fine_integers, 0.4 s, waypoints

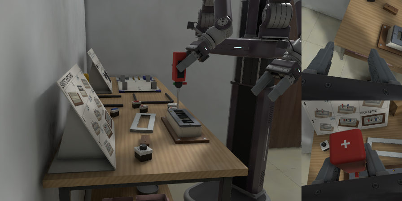R 550 90 274, 69 -33 -64, -45 -89 -2, 46. L 453 382 216, 64 -25 -73, -35 -94 1, 66. Base. Camera 1261 798 398, -61 -75 -25, -78 63 2
55024,9003,27420,26231,-6325,12361,4619,45271,38161,21613,27499,-4895,10926,6649,0,0,0

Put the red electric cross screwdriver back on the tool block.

61347,-5467,28969,26537,-5450,12554,3490,45498,38231,21416,27510,-4892,10898,6648,-21,-10,1
